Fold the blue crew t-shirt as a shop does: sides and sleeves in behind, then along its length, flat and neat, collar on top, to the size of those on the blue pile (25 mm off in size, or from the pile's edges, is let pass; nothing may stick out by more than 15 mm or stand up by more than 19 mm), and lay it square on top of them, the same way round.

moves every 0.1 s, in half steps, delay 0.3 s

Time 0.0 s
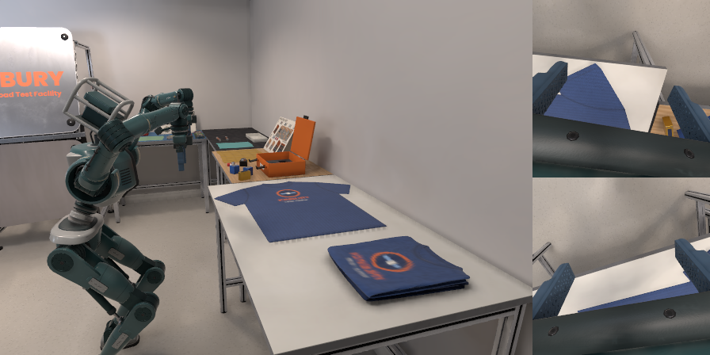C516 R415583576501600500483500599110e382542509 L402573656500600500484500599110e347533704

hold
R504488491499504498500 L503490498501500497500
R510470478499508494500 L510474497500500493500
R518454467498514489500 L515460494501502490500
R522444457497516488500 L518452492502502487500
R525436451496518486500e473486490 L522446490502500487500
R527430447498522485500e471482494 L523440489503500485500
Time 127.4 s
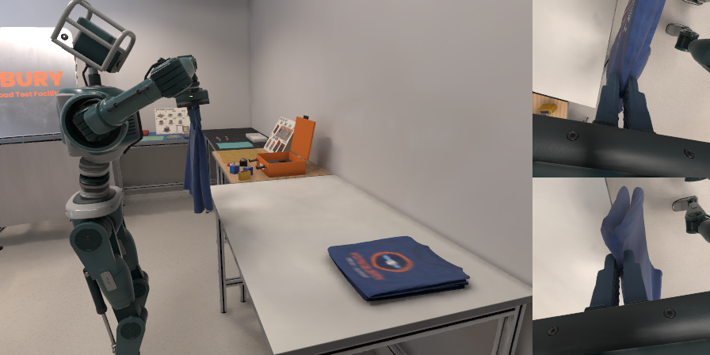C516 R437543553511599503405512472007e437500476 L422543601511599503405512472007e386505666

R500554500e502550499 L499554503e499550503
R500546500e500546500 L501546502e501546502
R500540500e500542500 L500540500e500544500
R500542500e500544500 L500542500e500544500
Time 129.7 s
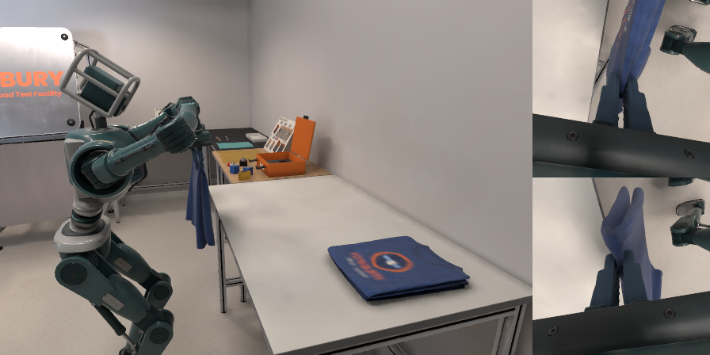C516 R437579553511599503405512472007e437536476 L422579601511599503405512472007e386541666

R502566499498500508500 L501568502500500507500
R499564498497500506500 L500564500497500506500
R499562498497500506500 L501564502497500506500
R500558500498500508500 L501560502498500508500
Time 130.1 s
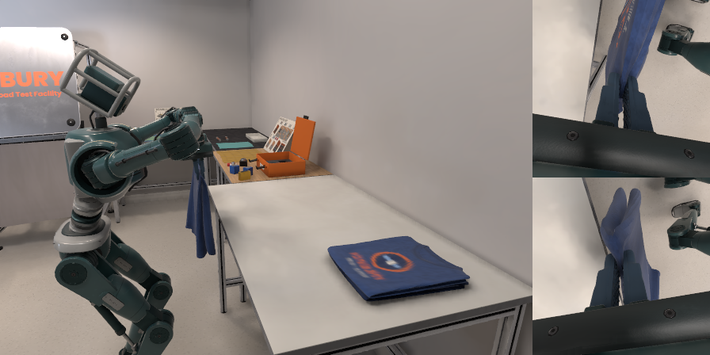C516 R437591552507600502404507472007e439541476 L423591601507600503404508472007e387546667

R500556500498500508500 L501558502500500507500
R502554499500500507500 L501554502500500507500
R503552501500500507500 L501554502498500508500
R503550501498500508500 L504550502498500508500
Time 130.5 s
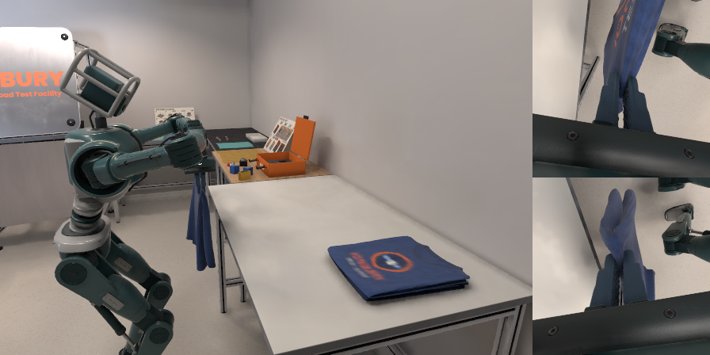C516 R437606552501600500404501472007e442549477 L423606601501600500404501472007e389555668

R503546501495500507500 L504548502498500508500e503520501
R503544501497500506500 L504544502498500508500
R503540501498500508500 L502542503498500508500
R504538500498500508500e504514507 L504538502498500508500
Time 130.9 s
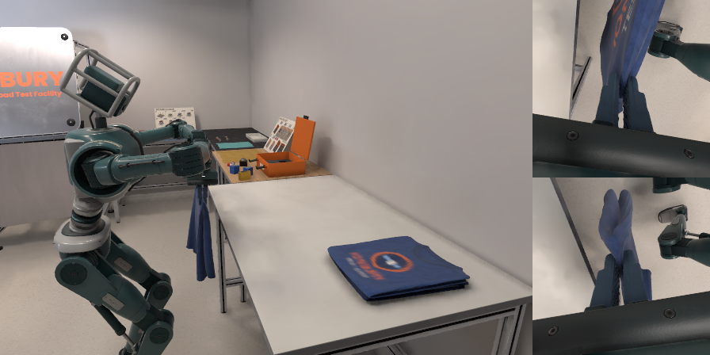C516 R438616552496600499404496472007e443554477 L423616601496600499404496472007e390560668

R503536501498500508500 L504536502498500508500
R503532501498500508500 L504532502498500508500
R505530501498500508500 L505530501498500508500
R511528503496500509500 L509530504498500508500
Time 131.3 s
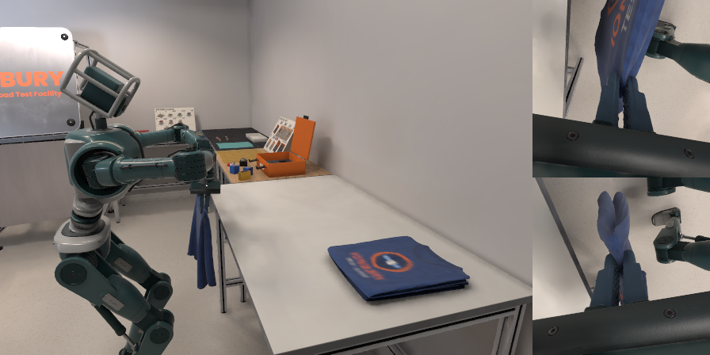C516 R438624553491600497405490472007e444558479 L424624602490599497405489472007e391565668

R514526504497500511500 L513528506499500510500
R519524505497500511500 L518526508499500510500
R525524507497500511500 L523524508499500510500
R527522507497500511500 L528522509497500511500
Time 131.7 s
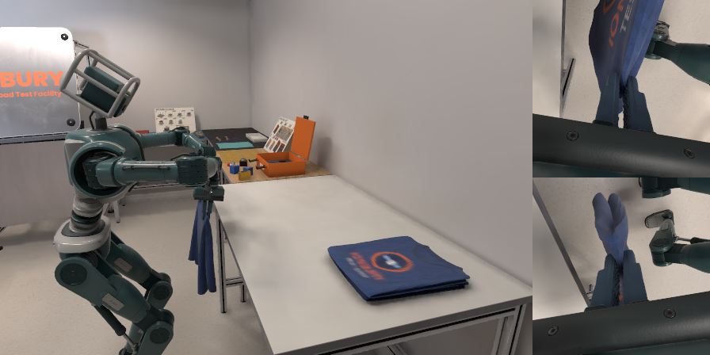C516 R440631553484599495405483472007e445562481 L426631602483598495406483472007e392569667

R530518508496500509500 L531518510496500509500
R530514508496500509500 L529514511498500508500
R530508508498500508500 L528508509500500507500
R527504507499500505500 L526504508499500505500
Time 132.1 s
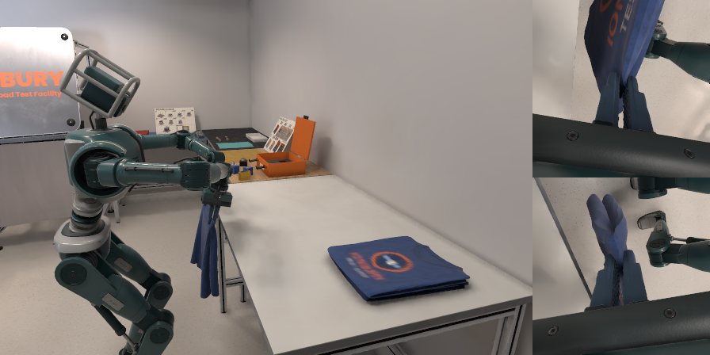C516 R445636555476597493407475473007e446566485 L431636604476597493407474473007e395572664

R525502507499500505500 L523502508499500505500
R523502508499500505500 L523502508499502505500
R524500505499500505500 L523502508499500505500
R524500505499500505500 L523500508499500505500
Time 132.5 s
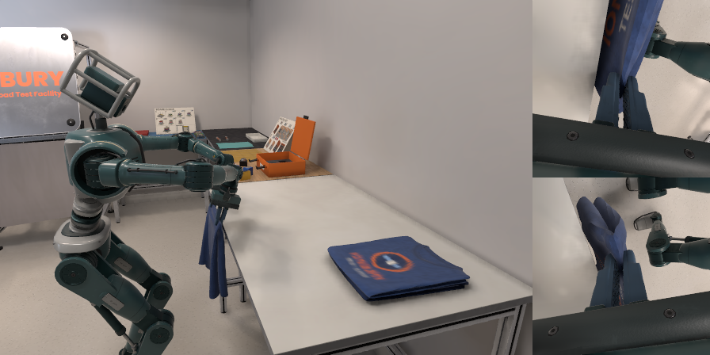C516 R452638557470595491409469473007e447569491 L437638606470595491409469473007e398575660

R522500506499500505500 L521500509499500505500
R522502506498500504500 L520500507499500505500
R522502506498500504500 L523500508500500504500
R524500505499500505500 L523502508500500504500
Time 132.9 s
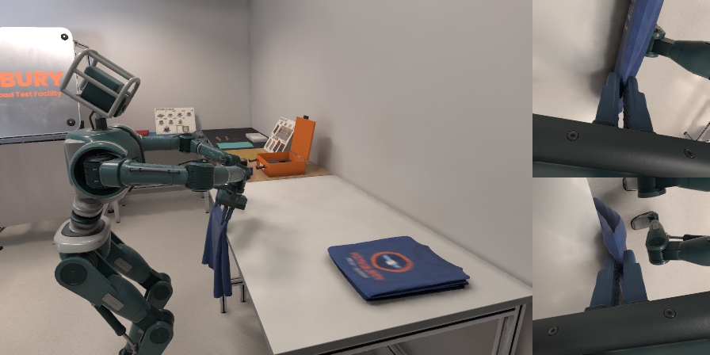C516 R456638558466594491410465473007e448570494 L442638607466594490410465474007e400575657

R524500505499500505500 L523502508500500504500
R522502506498500504500 L521502509499500503500
R523502508 L521502509499500503500
R522502506499500503500 L520502507499500503500
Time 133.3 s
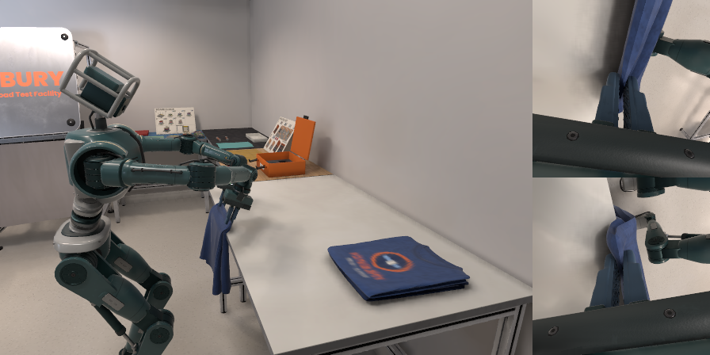C516 R461638559462592490412461474007e448572500 L447638608462592489412460474007e404576652

R521502504498500504500 L523500508499500503500
R524500505 L523500508501500502500
R522500506498500501500 L520502507501500502500
R521502504 L518502508
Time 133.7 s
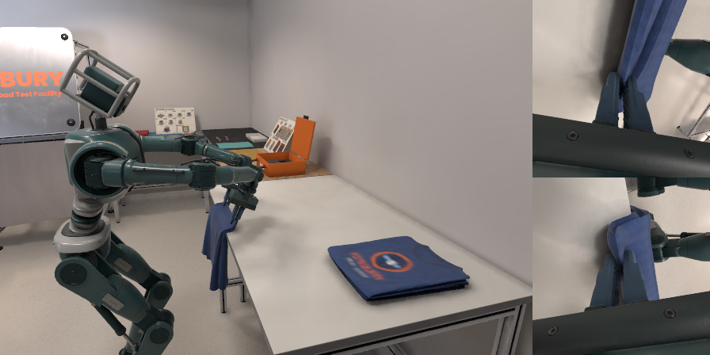C516 R466639561460591489413458475007e448573505 L452638610460591487413458474007e406577647

R521502504 L521502509501500502500
R519500505498500501500 L520500507
R518500503 L517500506
R511502503 L510500506
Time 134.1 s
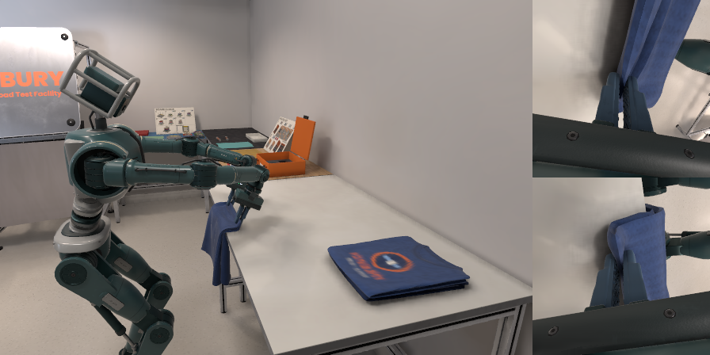C516 R470639562459590488413457475007e447574510 L456639611458590487414456474007e409577642

R504500500500500500500
hold
hold
hold
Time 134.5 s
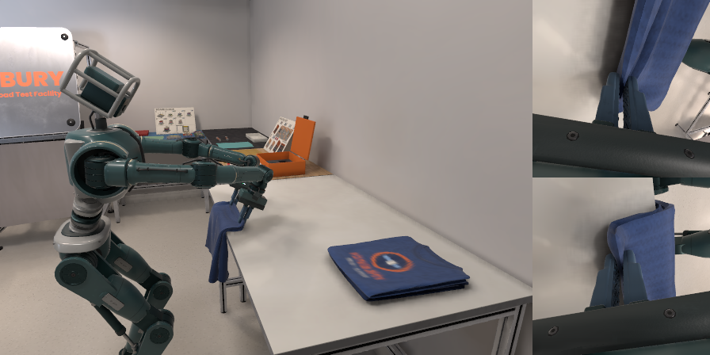C516 R472639563458590488413456475007e447574513 L458639612458590487414456474007e410577639

hold
hold
hold
hold
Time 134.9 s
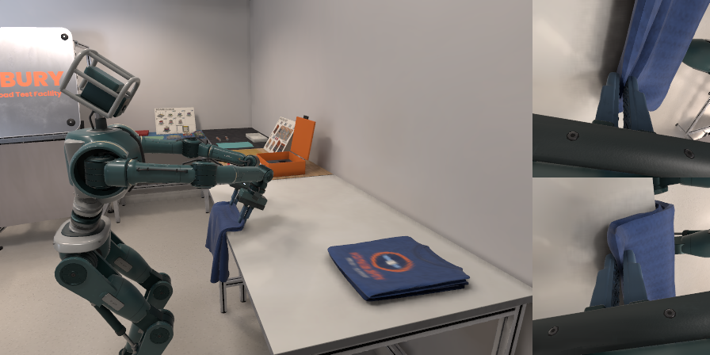C516 R472639563458590488414456475007e447574513 L458639612458590488414456474007e410577639

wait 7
B502500500
B512500500
B526500500
B541500500
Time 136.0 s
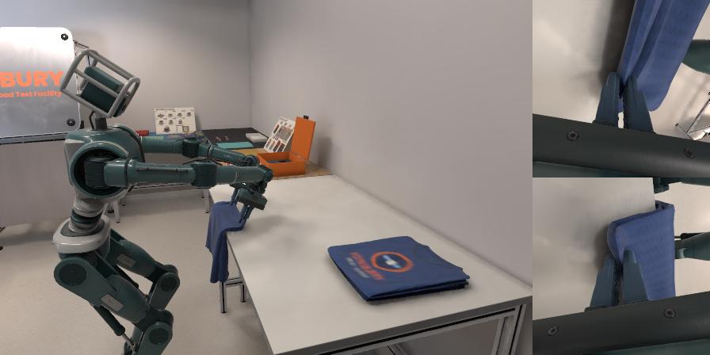C516 R472639563458590488414456475007e447574513 L458639612458590488414456474007e410577639

B551500499
B557500499
B558500499
B555500500
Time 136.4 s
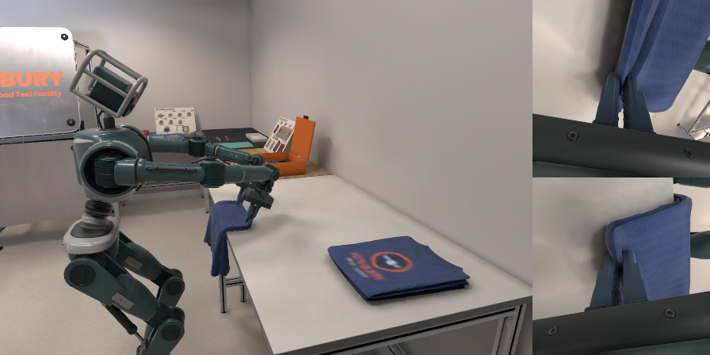C516 R482638565458590488413457475007e456574516 L468639614458590488414457474007e419577642

R500500500 B547500500
B535500500
B520500500
hold
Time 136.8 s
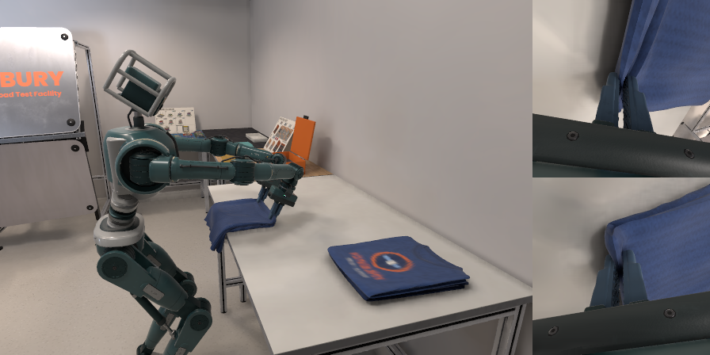C516 R509639573458590488414456475007e485574525 L494639622458590488414456474007e448577650

hold
hold
hold
hold
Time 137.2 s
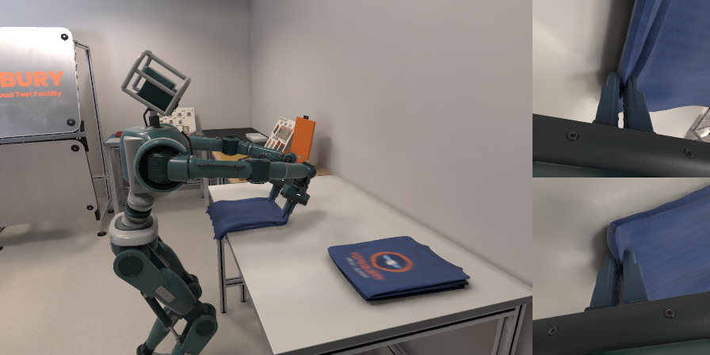C516 R516639575458590488414456475007e490574526 L502639624458590488414456474007e454577651

hold
R500500500 L500500500
hold
hold
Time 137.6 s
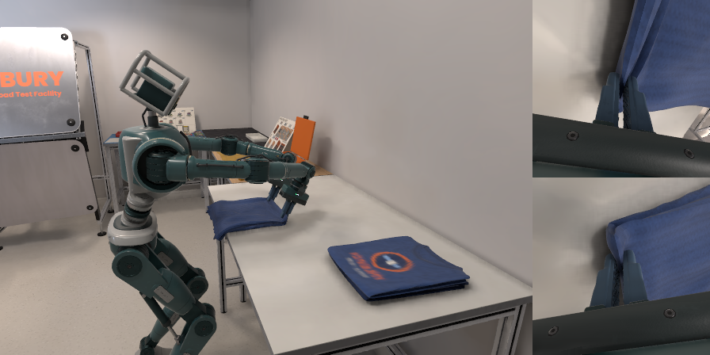C516 R515639575458590488413456475007e490574526 L501639624458590488414456474007e453577651

hold
R500502500501500495500 L500502500501500495500
R502504499504500491500 L501504502504500491500
R503504498504500486500 L501504502505500488500
R504504500503500485500 L503506501504500486500
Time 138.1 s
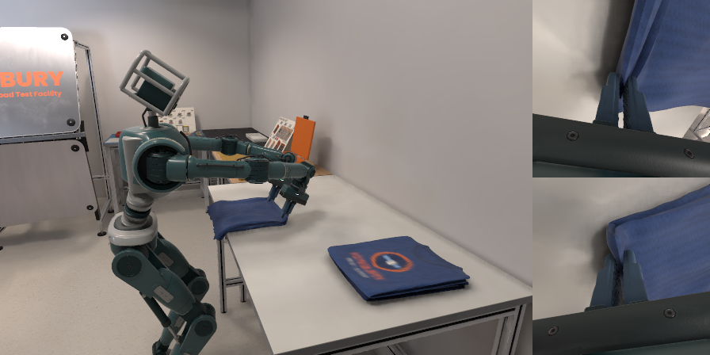C516 R515639575458590488413456475007e490574526 L501639624458590488414456474007e453577651

R503504501504500486500 L503504501504500486500
R502504499503500489500 L501504502502500487500
R502504499 L501504502502502492500
R503504501501500497500
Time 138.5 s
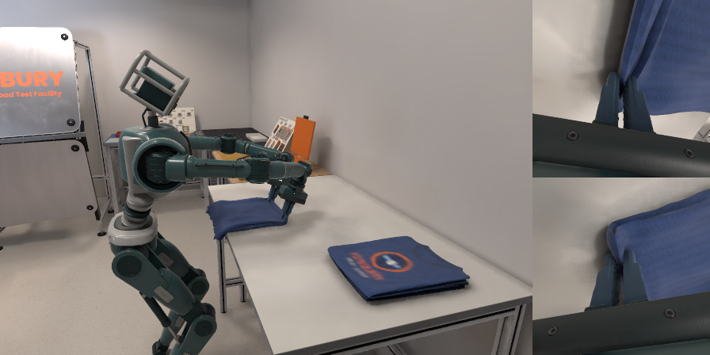C516 R516639575467594490410465474007e490573521 L502640624466594490410465473007e451576656

hold
hold
hold
R502504499500500500509
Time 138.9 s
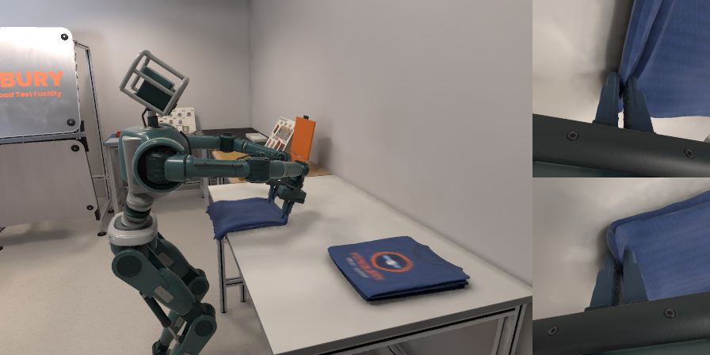C516 R516640575471595492408470473007e491572519 L502640624472596492408470474007e450576659

hold
hold
R500500500
hold
hold
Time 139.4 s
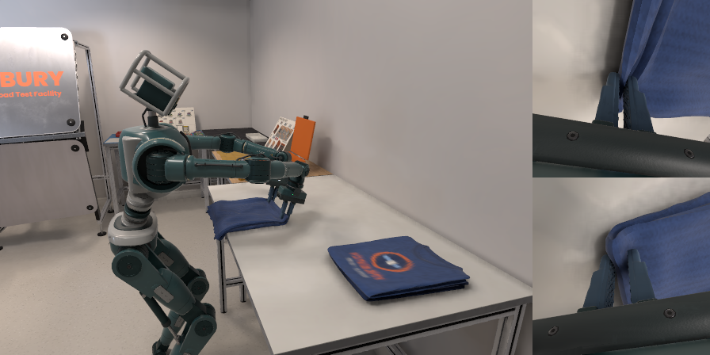C516 R516640575471595492408470473016e491572519 L502640624471595492408470474007e450576659

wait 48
R499500503
R500500504
R499500505503500501500
R498502508
R497502511505500501500
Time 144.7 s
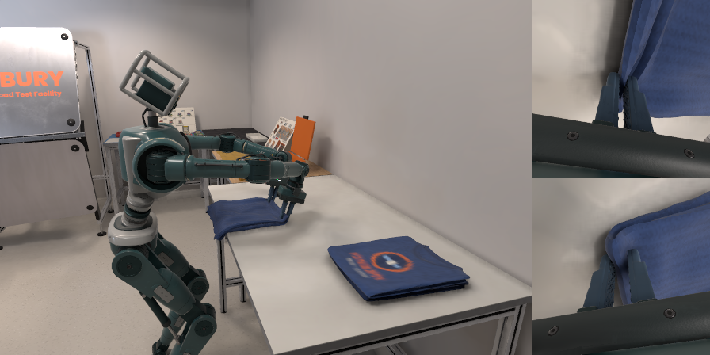C516 R516640576471595492408470473016e491572519 L502640624471595492408470473007e450576659

R496500514505500501500
R495500512505502501500
R495500515508502502500
R496500516508502502500
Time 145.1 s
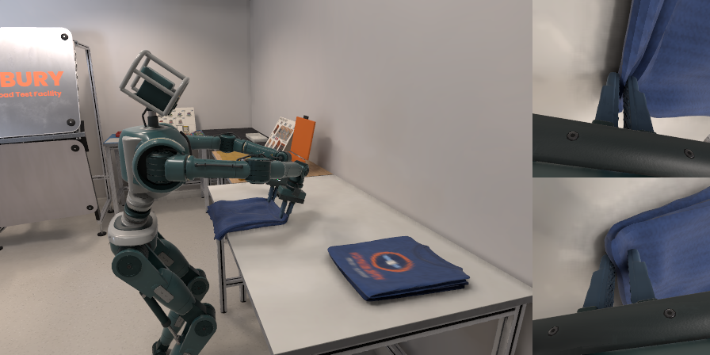C516 R516640577471595495408470473016e491572519 L502640624471595492408470473007e450576659

R497500518508500502500
R497500518506500503500
hold
R499502503503500501500
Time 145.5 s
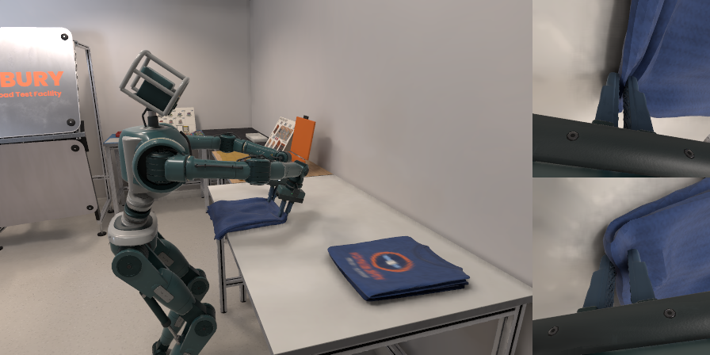C516 R515640581469595500409471472016e491573519 L502640624471595492408470473007e450576659

hold
R500500500
hold
hold
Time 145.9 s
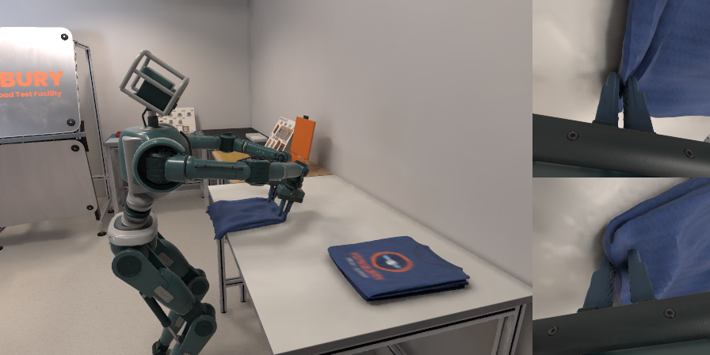C516 R514640582468595503409470471016e490574519 L502640624471595492408470473007e450576659

R502500496497500499500
R502500492495500499500
R503500489495500499500
R504502486495500499500
R505502485492498498500
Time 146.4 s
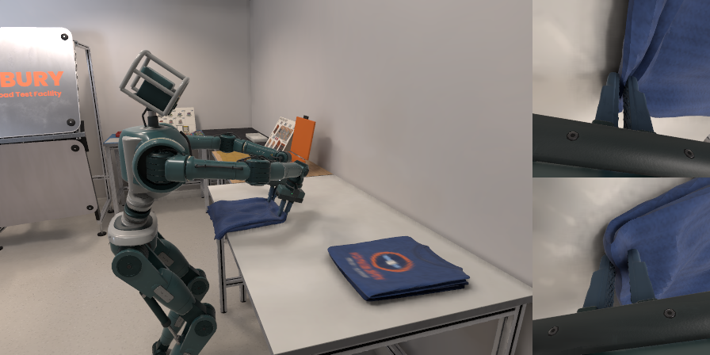C516 R514640582468595502409470471016e491574519 L502640624471595492408470473007e450576659

R504500484492498498500
R505500485492498498500
R505502485494500497500
R505500488495500499500
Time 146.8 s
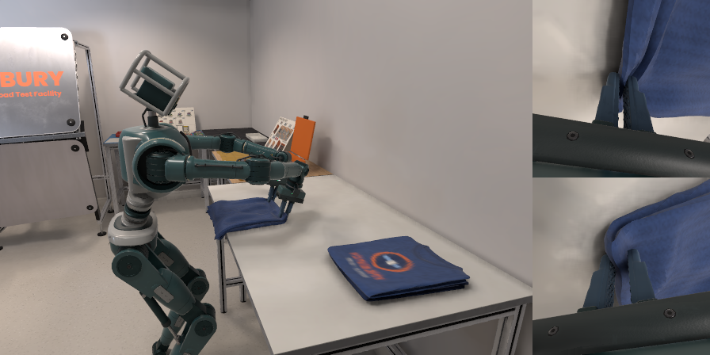C516 R515640579470595497409470472016e491573519 L502640624471595492408470473007e450576659

R503500489495500499500
R501500495
hold
hold
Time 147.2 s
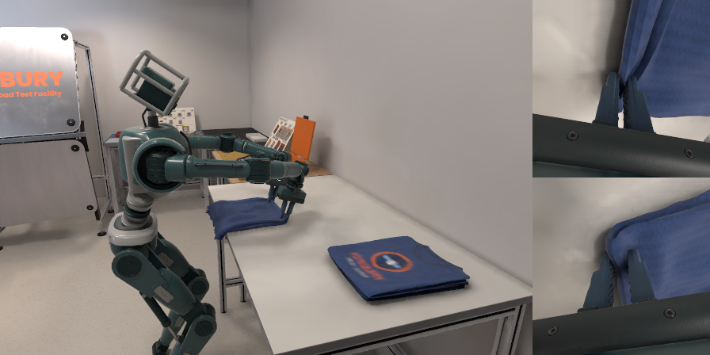C516 R516640576471596493408470473016e491572519 L502640624471595492408470473007e450576659

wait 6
R500496500500500500511
R500492500
R502490499
R500492500
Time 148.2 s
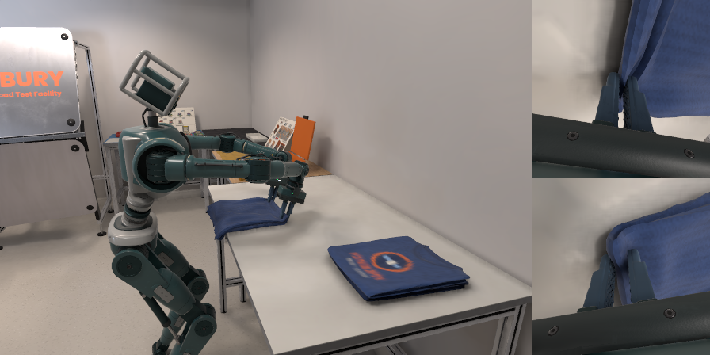C516 R516640576472596492408471474016e491572519 L502640624471595492408470473007e450576659

R501494502
R501496502
hold
R499500503501500502500
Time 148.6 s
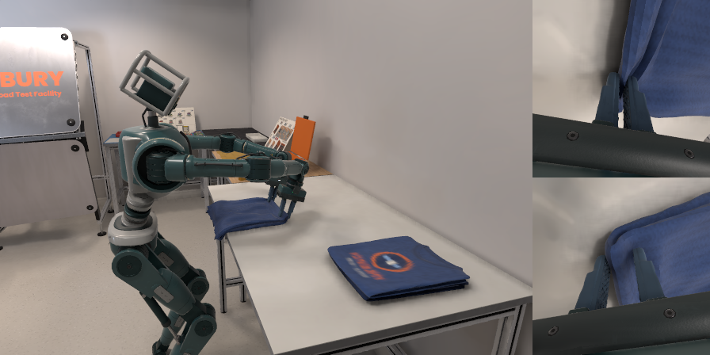C516 R516638575472596492408471474027e491571518 L502640624471595492408470473007e450576659

R498500504503500501500
R497500506503500501500
R498500508503500501500
R499502510505500501500
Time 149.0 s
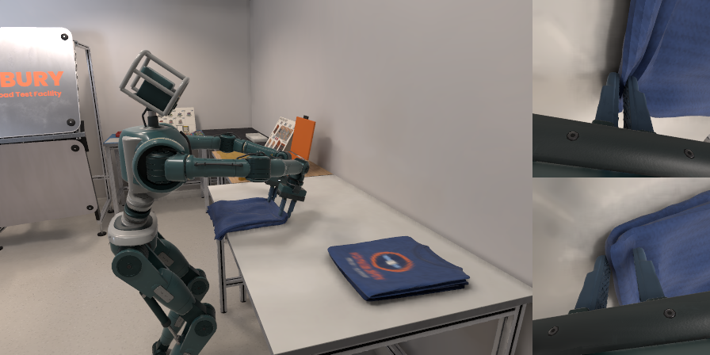C516 R516637576471595492408470473027e491571519 L502640624471595492408470473007e450576659

R498502513505500501500
R496500514505502501500
R495500515506502503500
R495500515506502503500
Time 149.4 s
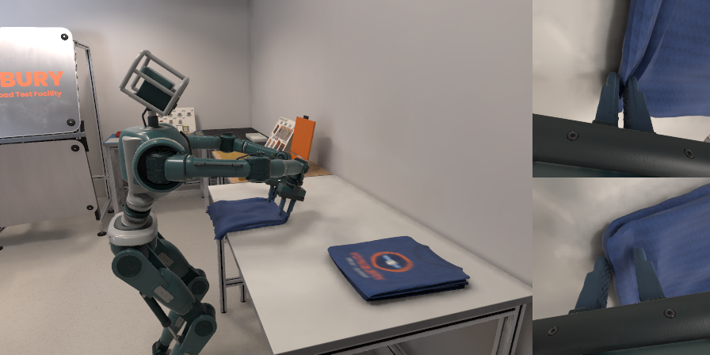C516 R516638578471595496408471472027e491571519 L502640624471595492408470473007e450576659

R496500516508500502500
R497500518508500502500
hold
R499500503
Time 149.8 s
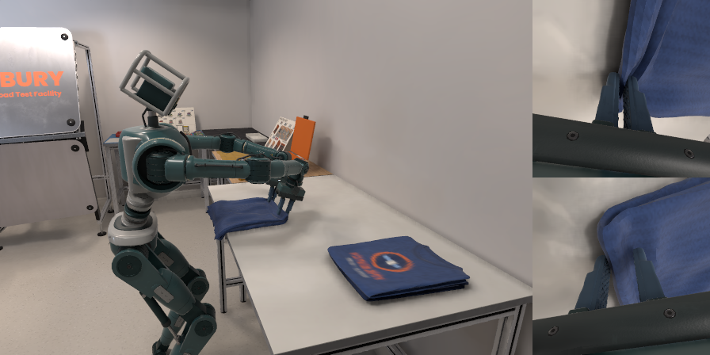C516 R515637581469595500409470472027e491572519 L502640624471595492408470473007e450576659

hold
hold
R500506500500500500497
R500512500
R500512500
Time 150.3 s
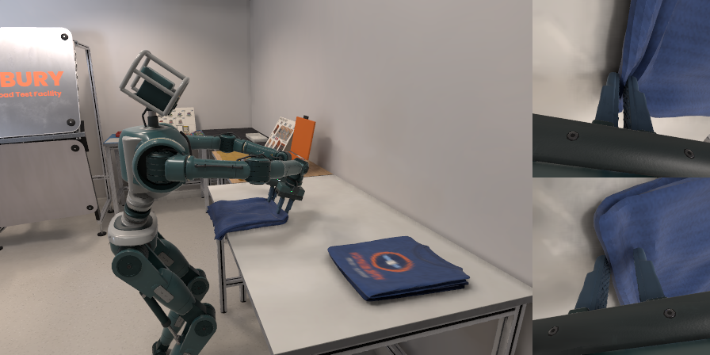C516 R514637583468595503409470471027e491573519 L502640624471595492408470473007e450576659

R500508500500500500497
hold
R500502500500500500497
hold
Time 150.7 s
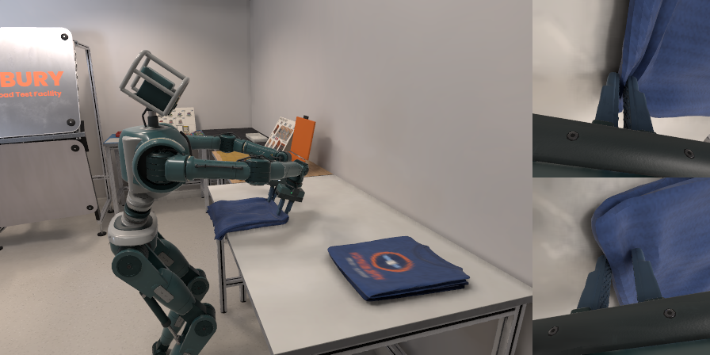C516 R514639583468595503409470471021e491574519 L502640624471595492408470473007e450576659

R500502500500500500497
hold
R501500502500500500497
hold
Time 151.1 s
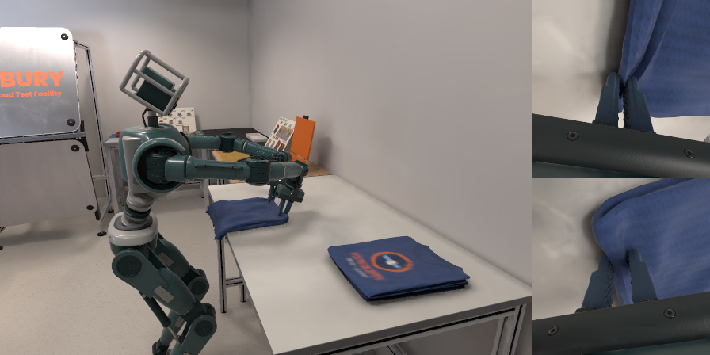C516 R514640583468595503409470471015e490574519 L502640624471595492408470473007e450576659

R500500500500500500497
hold
R502502499500500500497
hold
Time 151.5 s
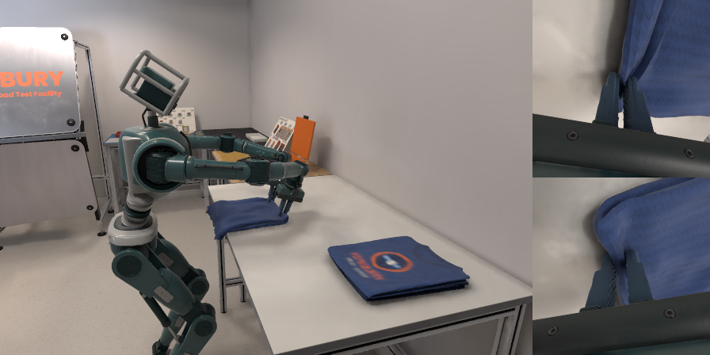C516 R514640583468595503409470471011e490574519 L502640624471595492408470473007e450576659

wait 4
R500502500
hold
hold
R500502500500500500495 L502498499500500500519
R500502500500500500495 L502496499
L499494498
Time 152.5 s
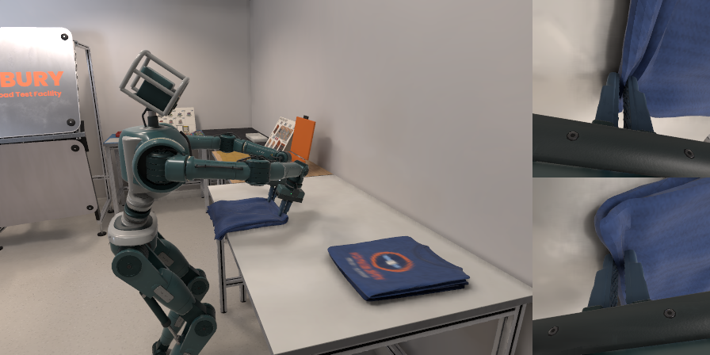C516 R514640583468595503409470471009e490574519 L502640624471595492408470473007e450576659

L499492498
L500492500
L502494499
L502496499
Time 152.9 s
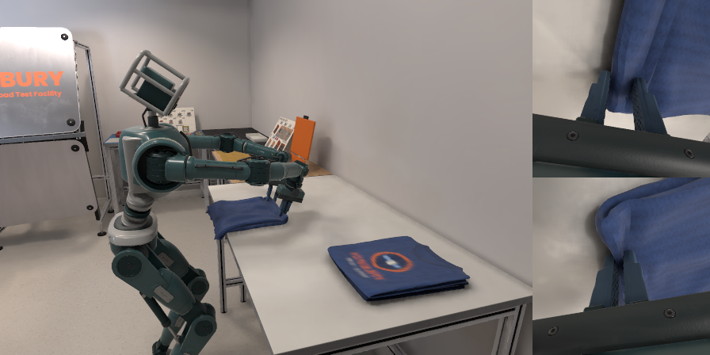C516 R514640583468595503409470471007e490574519 L502639624471595492408470473026e450575659

L500496500
L499498498
L501500497
L502500496497500499500
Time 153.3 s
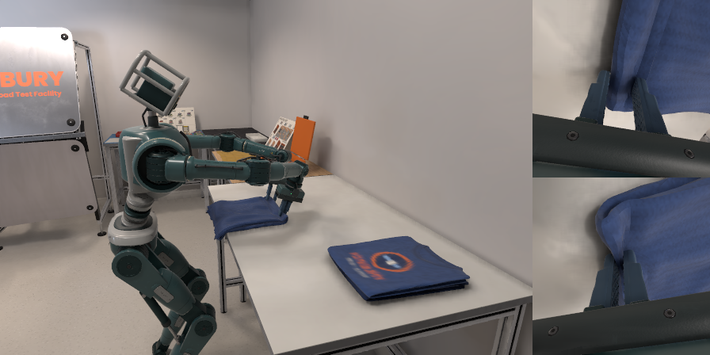C516 R514640583468595503409470471007e490574519 L502638624471595492408470473026e450575659

L503500494
L502502492496498498500
L503502489495498499500
L503500489495500499500
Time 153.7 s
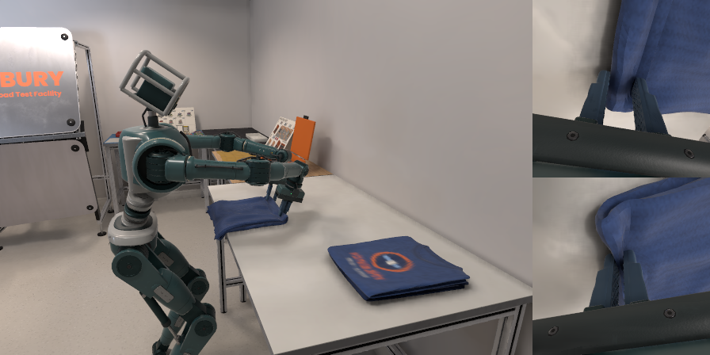C516 R514640583468595503409470471007e490574519 L502637624472595491408470474026e450574659

L504500486495500499500
L505500485493498500500
L505500485492498498500
L504500484492500498500
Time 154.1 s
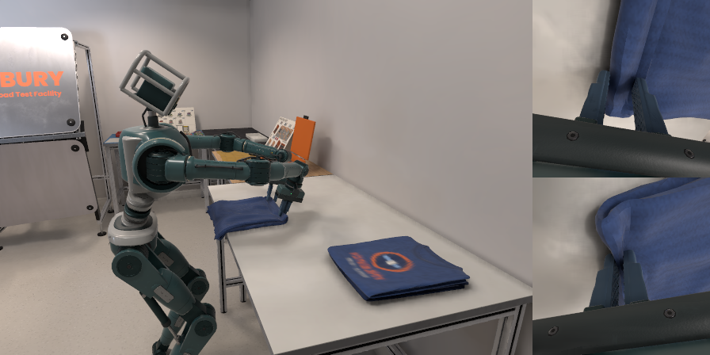C516 R514640583468595503409470471007e490574519 L503637622473595488408471474026e450575659

L504500484494500497500
hold
hold
hold
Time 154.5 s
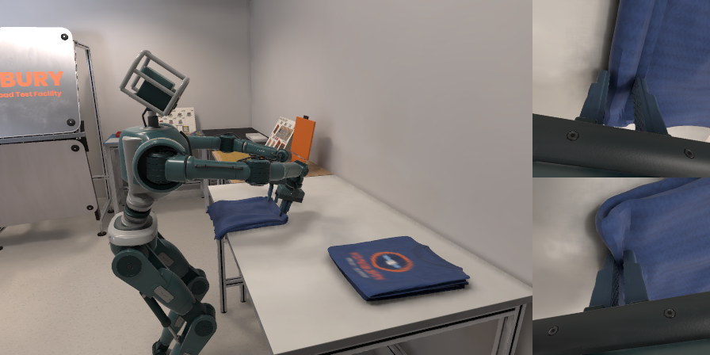C516 R514640583468595503409470471007e490574519 L504637618474595482408470475026e450576659

hold
L500508500498498501497
L500514500
L500512500500500500497
L500508500
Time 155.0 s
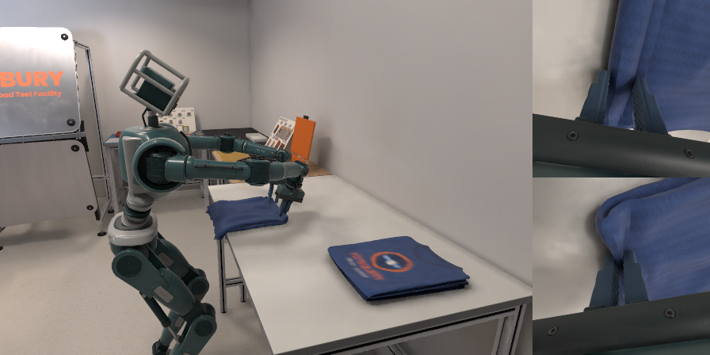C516 R514640583468595503409470471007e490574519 L504637617475595481408471475026e450576659

L500506500500500500497
hold
L500500500500500500497
hold
